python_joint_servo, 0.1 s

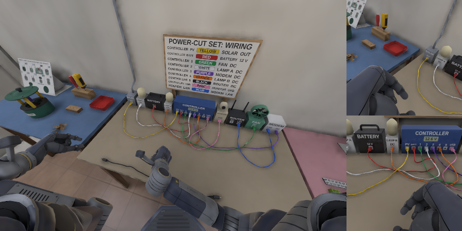R joints -28 9 -37 102 -36 -83 106, 389 91 87, 31 48 -82, 84 -55 -1, 11, tips 15 28 124, 15 65 126, 6 43 74, -10 40 66, -21 40 60. L joints 51 21 19 124 52 -113 20, 358 376 262, 45 -56 -70, -78 -62 0, 11, tips 15 -28 125, 15 -65 126, 6 -43 74, -10 -40 66, -22 -39 60. Torso joints 608. Base. Head 0 46. Camera 111 -7 671, 70 0 -72, 0 -100 0
right.servo_j([-0.486, 0.158, -0.641, 1.785, -0.635, -1.455, 1.855])
right.gripper.move(0.011)
right.move_thumb(0.015, 0.028, 0.124)
right.move_index(0.015, 0.065, 0.126)
right.move_middle(0.006, 0.043, 0.074)
right.move_ring(-0.010, 0.040, 0.066)
right.move_little(-0.021, 0.040, 0.060)
left.servo_j([0.894, 0.363, 0.331, 2.170, 0.915, -1.971, 0.347])
left.gripper.move(0.011)
left.move_thumb(0.015, -0.028, 0.125)
left.move_index(0.015, -0.065, 0.126)
left.move_middle(0.006, -0.043, 0.074)
left.move_ring(-0.010, -0.040, 0.066)
left.move_little(-0.022, -0.039, 0.060)
torso.move(0.608)
base.move(0.000, 0.000, 0.000)
head.move(-0.001, 0.799)

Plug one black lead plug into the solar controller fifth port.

right.servo_j([-0.489, 0.161, -0.642, 1.782, -0.635, -1.458, 1.857])
right.move_thumb(0.016, 0.027, 0.124)
right.move_index(0.014, 0.065, 0.126)
right.move_middle(0.007, 0.043, 0.074)
right.move_ring(-0.010, 0.040, 0.065)
right.move_little(-0.021, 0.040, 0.059)
left.servo_j([0.896, 0.364, 0.332, 2.166, 0.917, -1.972, 0.346])
left.move_ring(-0.010, -0.040, 0.065)
left.move_little(-0.021, -0.039, 0.060)
base.move(0.007, 0.039, 0.056)
head.move(0.000, 0.799)
